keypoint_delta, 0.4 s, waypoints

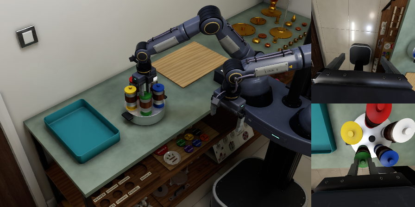R -67 1010 1236, 0 100 0, 72 0 70, 28. L 247 882 906, 0 100 0, -66 0 75, 110. Base. Camera 2011, -1 66 75, 100 2 0

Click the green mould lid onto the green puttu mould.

R514442508491500493510500511 L500500499 B500500500
